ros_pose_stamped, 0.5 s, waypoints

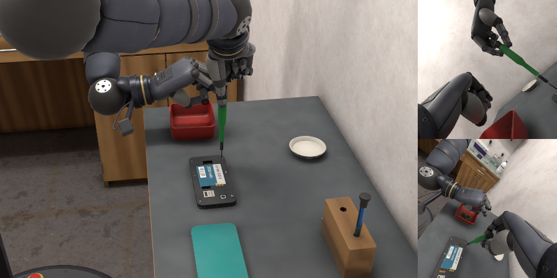R 474 -41 1024, 5 1 -100, -1 100 1, 1, tips 16 37 124, 15 62 125, 7 45 63, -10 43 56, -22 42 51. L 464 77 961, 83 26 -49, -51 2 -86, 0, tips 21 -44 81, 17 -48 124, 6 -44 74, -10 -40 66, -23 -38 60. Base. Camera 509 -868 1489, -6 83 -56, 100 7 -1
right_pose: {position: {x: 0.4737, y: -0.0407, z: 1.0240}, orientation: {x: -0.007, y: 1.000, z: 0.007, w: 0.025}}
right_gripper: {position: 0.0009}
right_thumb: {thumb_x: 0.0163, thumb_y: 0.0374, thumb_z: 0.1240}
right_index: {index_x: 0.0153, index_y: 0.0619, index_z: 0.1251}
right_middle: {middle_x: 0.0067, middle_y: 0.0447, middle_z: 0.0631}
right_ring: {ring_x: -0.0098, ring_y: 0.0431, ring_z: 0.0561}
right_little: {little_x: -0.0218, little_y: 0.0415, little_z: 0.0509}
left_pose: {position: {x: 0.4644, y: 0.0772, z: 0.9611}, orientation: {x: -0.649, y: 0.570, z: -0.264, w: 0.430}}
left_gripper: {position: 0.0000}
left_thumb: {thumb_x: 0.0211, thumb_y: -0.0440, thumb_z: 0.0806}
left_index: {index_x: 0.0172, index_y: -0.0479, index_z: 0.1244}
left_middle: {middle_x: 0.0061, middle_y: -0.0437, middle_z: 0.0741}
left_ring: {ring_x: -0.0102, ring_y: -0.0404, ring_z: 0.0664}
left_little: {little_x: -0.0226, little_y: -0.0383, little_z: 0.0601}
base: {forward: 0.0000, left: 0.0000, turn_left: 0.000}

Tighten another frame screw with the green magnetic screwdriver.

right_pose: {position: {x: 0.4739, y: -0.0407, z: 1.0269}, orientation: {x: -0.007, y: 1.000, z: 0.007, w: 0.024}}
right_gripper: {position: 0.0000}
right_thumb: {thumb_x: 0.0182, thumb_y: 0.0559, thumb_z: 0.1169}
right_index: {index_x: 0.0185, index_y: 0.0439, index_z: 0.1186}
right_middle: {middle_x: 0.0067, middle_y: 0.0448, middle_z: 0.0631}
right_ring: {ring_x: -0.0100, ring_y: 0.0424, ring_z: 0.0557}
right_little: {little_x: -0.0212, little_y: 0.0408, little_z: 0.0515}
left_pose: {position: {x: 0.4646, y: 0.0773, z: 0.9608}, orientation: {x: -0.649, y: 0.570, z: -0.264, w: 0.430}}
left_thumb: {thumb_x: 0.0211, thumb_y: -0.0439, thumb_z: 0.0806}
left_index: {index_x: 0.0168, index_y: -0.0478, index_z: 0.1250}
left_middle: {middle_x: 0.0059, middle_y: -0.0439, middle_z: 0.0748}
left_ring: {ring_x: -0.0099, ring_y: -0.0403, ring_z: 0.0661}
left_little: {little_x: -0.0226, little_y: -0.0384, little_z: 0.0600}
base: {forward: 0.0002, left: -0.0001, turn_left: 0.000}
